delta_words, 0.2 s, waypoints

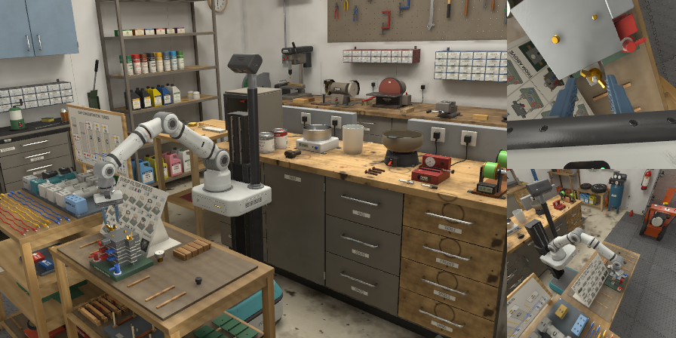R -643 755 1824, 0 100 0, -91 0 -41, 38. Base. Camera 954, -1 29 96, 100 5 0

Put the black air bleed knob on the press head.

R right 37 up 9 near 23 ccw 8 B500500500
